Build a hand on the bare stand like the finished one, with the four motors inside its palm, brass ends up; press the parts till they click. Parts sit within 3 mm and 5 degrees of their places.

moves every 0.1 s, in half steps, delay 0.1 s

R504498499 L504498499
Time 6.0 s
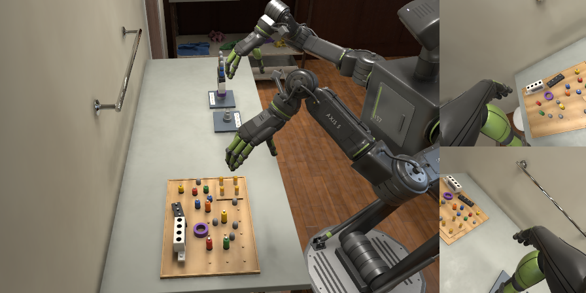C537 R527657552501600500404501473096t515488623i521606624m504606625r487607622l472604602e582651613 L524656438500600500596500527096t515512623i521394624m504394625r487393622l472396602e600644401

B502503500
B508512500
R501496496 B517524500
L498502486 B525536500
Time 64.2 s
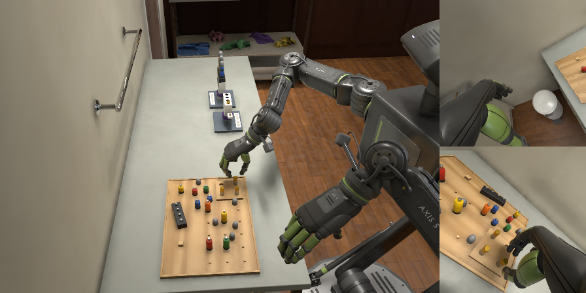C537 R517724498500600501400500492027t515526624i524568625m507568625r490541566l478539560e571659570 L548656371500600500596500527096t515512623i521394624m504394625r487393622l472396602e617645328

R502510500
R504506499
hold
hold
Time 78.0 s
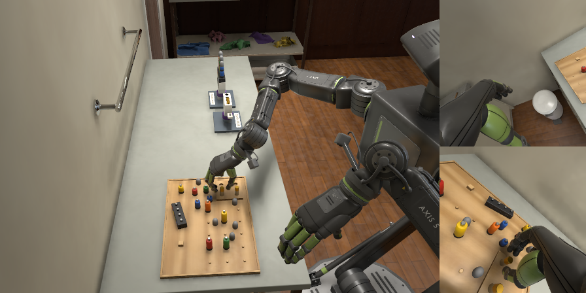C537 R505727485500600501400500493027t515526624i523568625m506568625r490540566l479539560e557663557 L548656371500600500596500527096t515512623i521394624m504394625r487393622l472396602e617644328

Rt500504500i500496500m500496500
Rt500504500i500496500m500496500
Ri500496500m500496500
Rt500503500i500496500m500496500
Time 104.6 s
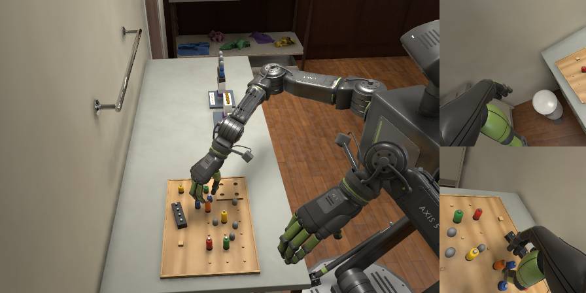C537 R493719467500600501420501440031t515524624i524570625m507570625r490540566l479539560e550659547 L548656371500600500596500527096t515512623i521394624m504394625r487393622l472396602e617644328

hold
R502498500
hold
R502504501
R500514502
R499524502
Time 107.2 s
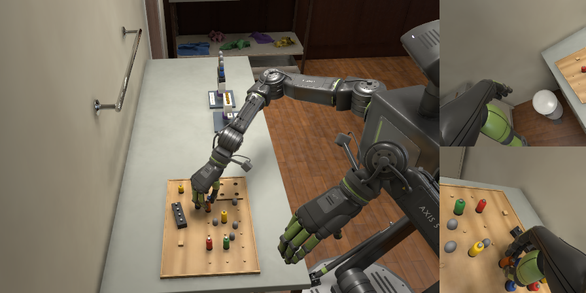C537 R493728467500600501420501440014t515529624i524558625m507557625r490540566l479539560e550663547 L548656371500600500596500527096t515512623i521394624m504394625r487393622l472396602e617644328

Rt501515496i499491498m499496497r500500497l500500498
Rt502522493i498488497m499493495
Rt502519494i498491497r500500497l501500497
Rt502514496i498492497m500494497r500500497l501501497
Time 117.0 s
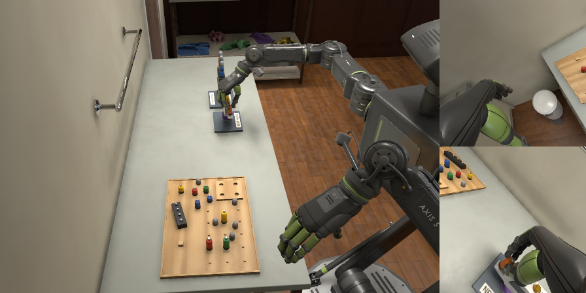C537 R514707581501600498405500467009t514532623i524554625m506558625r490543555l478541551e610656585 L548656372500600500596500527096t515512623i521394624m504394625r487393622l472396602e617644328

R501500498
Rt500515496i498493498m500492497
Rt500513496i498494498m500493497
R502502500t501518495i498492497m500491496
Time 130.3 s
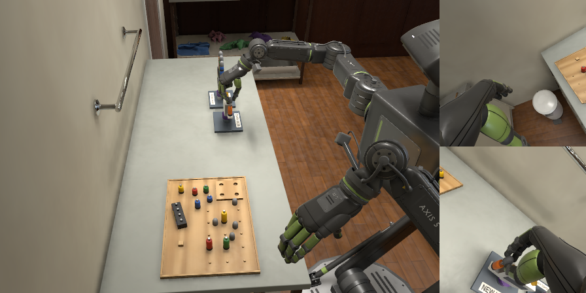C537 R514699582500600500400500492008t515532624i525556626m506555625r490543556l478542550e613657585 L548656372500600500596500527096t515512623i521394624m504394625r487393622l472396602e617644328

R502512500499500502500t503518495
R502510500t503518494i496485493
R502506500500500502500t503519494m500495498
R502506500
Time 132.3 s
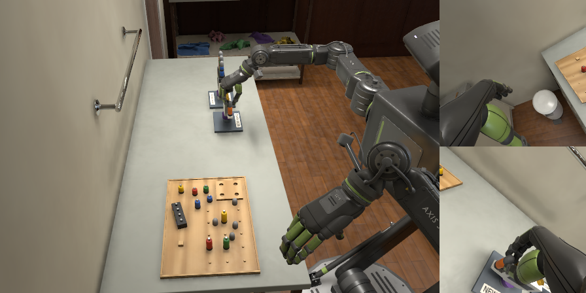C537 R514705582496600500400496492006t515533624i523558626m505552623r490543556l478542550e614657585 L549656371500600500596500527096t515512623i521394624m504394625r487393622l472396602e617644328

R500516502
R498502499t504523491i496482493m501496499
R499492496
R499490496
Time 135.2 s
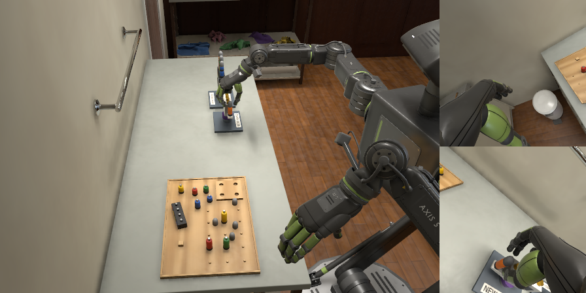C537 R514703582498600500400498492029t515524624i524569625m506569625r490540566l479539560e614656585 L548656372500600500596500527096t515512623i521394624m504394625r487393622l472396602e617644328

R481450441500496500500t500492500i500508500m500508500
R470462417500496500500
R465478404502496500500i500507500
R464490400502494500500
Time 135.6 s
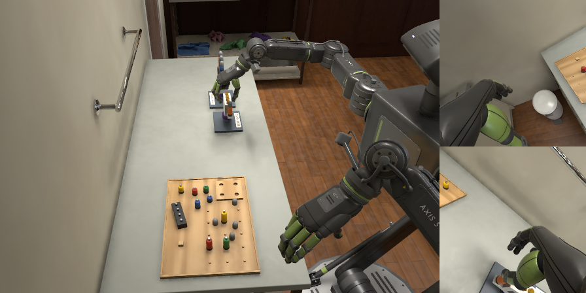C537 R510694571498600500401498490040t515519624i524574625m506575625r490540566l479539560e609656585 L548656372500600500596500527096t515512623i521394624m504394625r487393622l472396602e617644328

R464498398500494498500
R465502397500494498500
R465506397500494500500
R465508397500494502500
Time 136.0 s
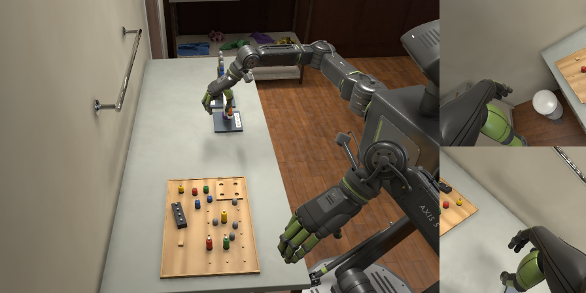C537 R502694549499600500401500486045t515517624i524577625m506577625r490540566l479539560e596654582 L548656371501600500596500527096t515512623i521394624m504394625r487393622l472396602e617644328

R465512397500494500500
R466514399500494500500e428492467 Le500502500
R465516402500494500500
R465514402
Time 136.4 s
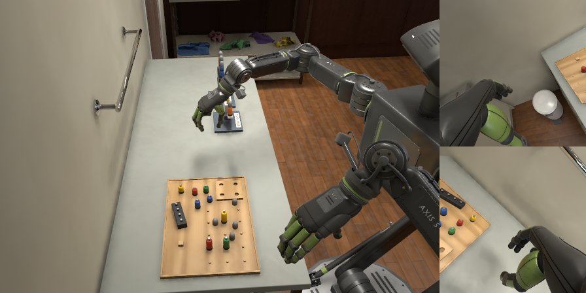C537 R494697527500600501402500482045t515517624i524577625m506577625r490540566l479539560e581654576 L548656371500600500596500527096t515512623i521394624m504394625r487393622l472396602e617644328

R468522401500496500500
R466522401500494500500
R466522401500494500500
R466524401500494500500
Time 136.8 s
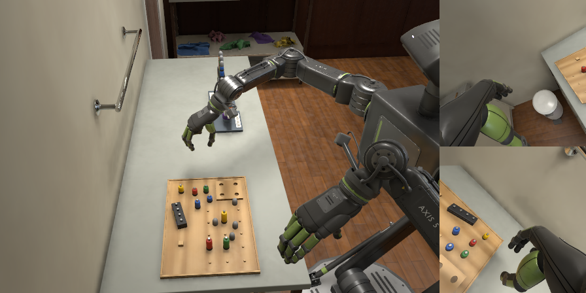C537 R487702506500600501402500478045t515517624i524577625m506577625r490540566l479539560e565654565 L548656371501600500596500527096t515512623i521394624m504394625r487393622l472396602e617644328

R467528403500494502500e437506431
R467530405500494502500e444506428
R467532405500496500500e447508421
R467536405500496500500
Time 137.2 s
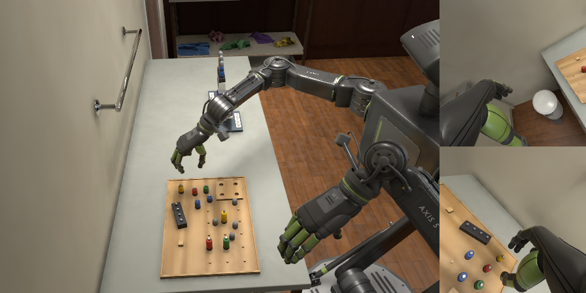C537 R479708485500600501404501474045t515517624i524577625m506577625r490540566l479539560e552655550 L548656371500600500596500527096t515512623i521394624m504394625r487393622l472396602e617644328

R469538411500494502500
R473544418
R480546437498496500500
R489544466
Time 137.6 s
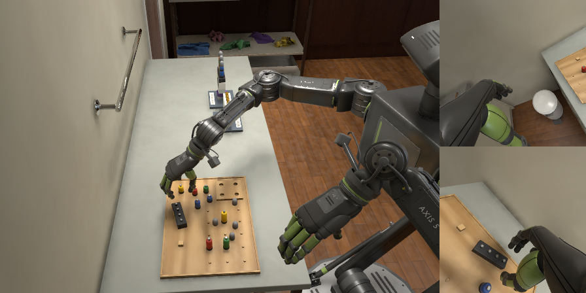C537 R472717466501600502404501470045t515517624i524577625m506577625r490540566l479539560e543659532 L548656371500600500596500527096t515512623i521394624m504394625r487393622l472396602e617644328

R497530488
R502514500
R500500502
hold
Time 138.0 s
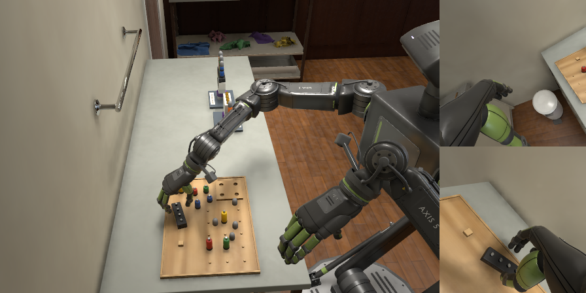C537 R471724461501600501405501469045t515517624i524577625m506577625r490540566l479539560e542663527 L548656371500600500596500527096t515512623i521394624m504394625r487393622l472396602e617644328

hold
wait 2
R503498503
R503498505
hold
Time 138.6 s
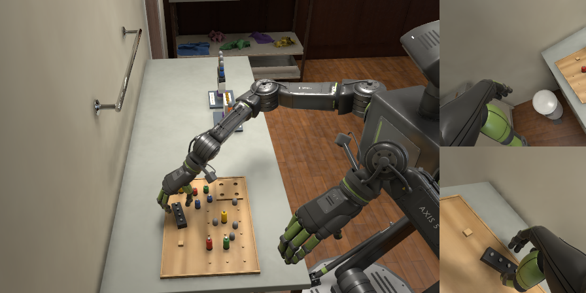C537 R471724461500600501405501469045t515517624i524577625m506577625r490540566l479539560e542663527 L548656371500600500596500527096t515512623i521394624m504394625r487393622l472396602e617645328

hold
hold
R500508500
R498518500
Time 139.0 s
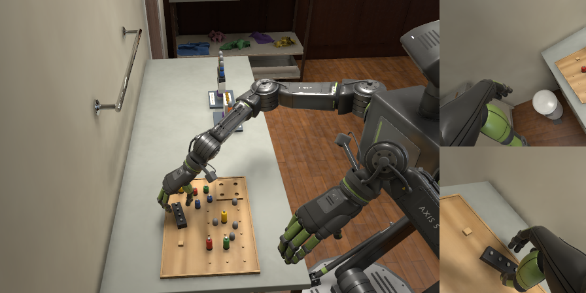C537 R471724461500600501405501469045t515517624i524577625m506577625r490540566l479539560e542663528 L548656371500600500596500527096t515512623i521394624m504394625r487393622l472396602e617645328

R500526502
R500530502
R500526502
R502520501
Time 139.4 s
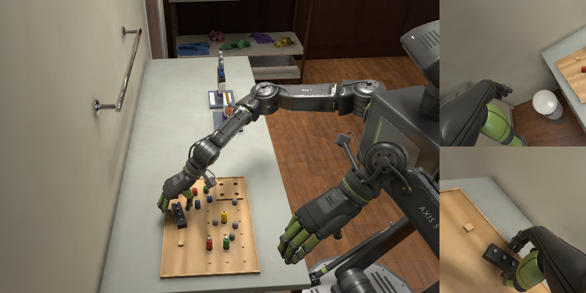C537 R470731462501600501405501469045t515517624i524577625m506577625r490540566l479539560e542666527 L548656371500600500596500527096t515512623i521394624m504394625r487393622l472396602e617645328

R502510501
R502506501
hold
hold
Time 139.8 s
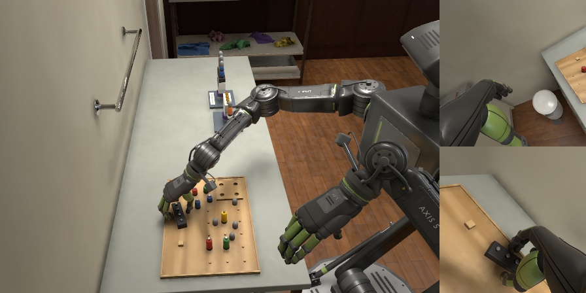C537 R470733462500600501405501469045t515517624i524577625m506577625r490540566l479539560e542668526 L548656371500600500596500527096t515512623i521394624m504394625r487393622l472396602e617645328

Rt500506500i500495500m500496500
hold
Ri500495500m500496500
Rt500504500i500495500m500496500
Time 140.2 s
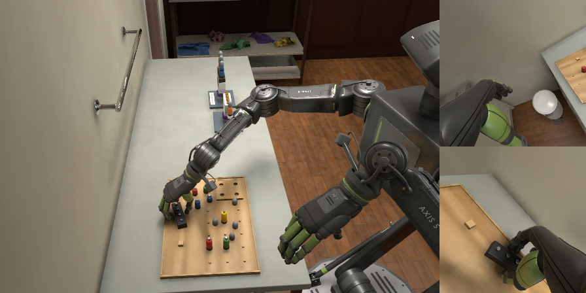C537 R470733462500600501405501469037t515521624i524573625m506574625r490540566l479539560e542668526 L548656371500600500596500527096t515512623i521394624m504394625r487393622l472396602e617645328

Rt500504500i500496500m500496500
Ri500496500m500496500
Rt500504500i500495500m500496500
Rt500501500m500496500
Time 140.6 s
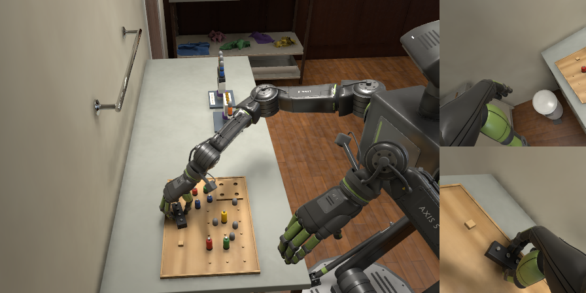C537 R470733462500600501405501469029t515525624i524568625m506569625r490540566l479539560e542668526 L548656371500600500596500527096t515512623i521394624m504394625r487393622l472396602e617645328

Rt500499500i500501500m500496501
Rt500502499i500499499m500501500
Rt501516496i499493498m500496498r500500499l500500499
Rt503528491i498486496m500490495r500500497l501500497
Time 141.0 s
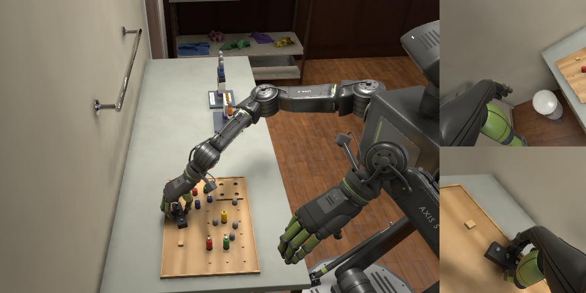C537 R470733462500600501405501469028t515524624i524567625m506567625r490540566l479539560e542668526 L548656371500600500596500527096t515512623i521394624m504394625r487393622l472396602e617645328

Rt504534487i498482495m500485494
Rr500500497
Rm499485494r500500497l501501497
Ri497483494
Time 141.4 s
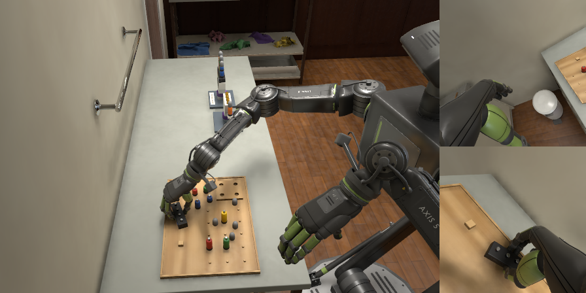C537 R470733462500600501405501469024t515528624i525566625m507567625r490540563l479539557e542668526 L548656371500600500596500527096t515512623i521394624m504394625r487393622l472396602e617645328

Rr500500497
R502496500r500500497l500500498
R502482501e498488499
R503464505500498502500r500501498l500500498e501476510
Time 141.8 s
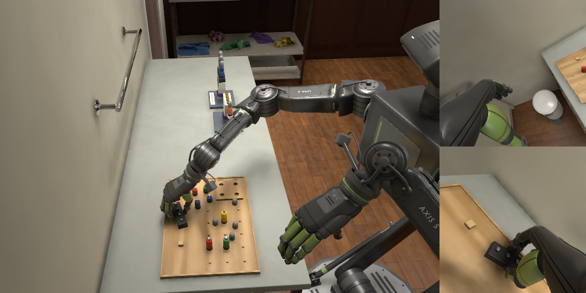C537 R470733462501600501405501469024t515527624i524566625m506567625r491540559l479540554e542668526 L548656371501600500596499527096t515512623i521394624m504394625r487393622l472396602e617645328

R512448522500488502500
R522442538500478500500
R525446551500472500500r499501499l500501499
R529460559500466500500
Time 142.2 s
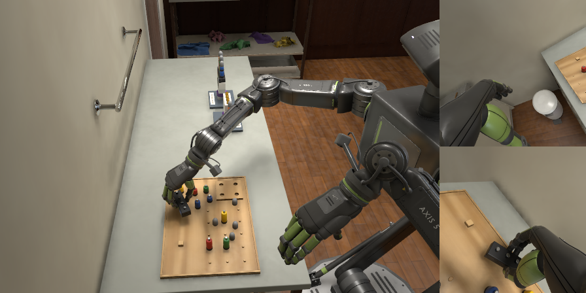C537 R473722467499600501409500459024t515527624i524566625m506567625r491541558l479540552e544663533 L548656371501600500596499527096t515512623i521394624m504394625r487393622l472396602e617644328

R532472560498464500500
R532478560498464500500r500501499l500501499
R532486560500464500500
R532488560500464500500
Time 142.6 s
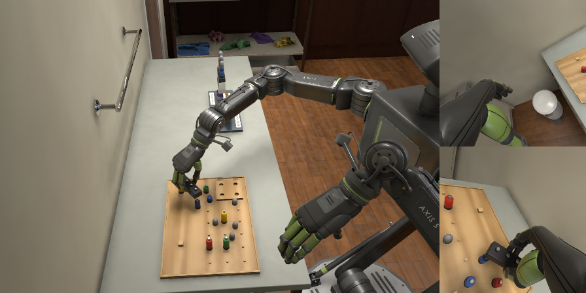C537 R479717480499600500422499437024t515527624i524566625m506567625r490542557l478541551e551660548 L548656371500600500596500527096t515512623i521394624m504394625r487393622l472396602e617644328

R532492560500464500500
R530492560500464500500
R532496560500464500500
R532498560500464500500
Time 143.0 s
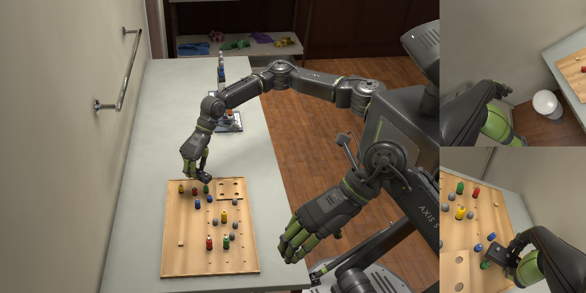C537 R486716493499600499442499419024t515527624i524566625m506567625r490542556l478542551e558661558 L548656371501600500596500527096t515512623i521394624m504394625r487393622l472396602e617644328

R532500560500464500500
R530500560500462500500
R532504560502462500500
R532506560502464500500
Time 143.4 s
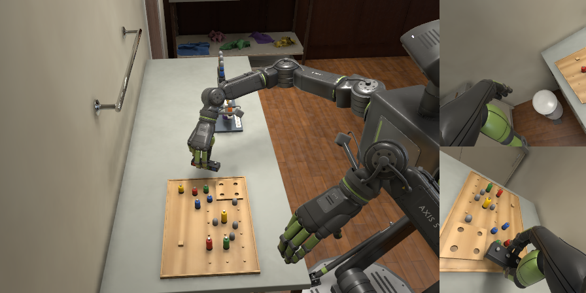C537 R492716506499600499466498406024t515527624i524566625m506567625r490542556l478542551e564662564 L548656371501600500596500527096t515512623i521394624m504394625r487393622l472396602e617644328

R531506558500464500500t505531488r500501499e516496513
R532508560500464498500
R531510558500464498500
R531514558500464500500
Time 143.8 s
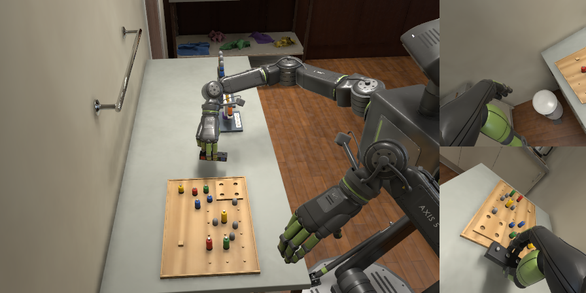C537 R498718519500600498491498400024t515527624i524566625m506566625r490543556l478542551e567662567 L548656371501600500596500527096t515512623i521394624m504394625r487393622l472396602e617644328

R531516558500464500500
R531520558502464500500
R529526557502466500500
R527534551500470500500
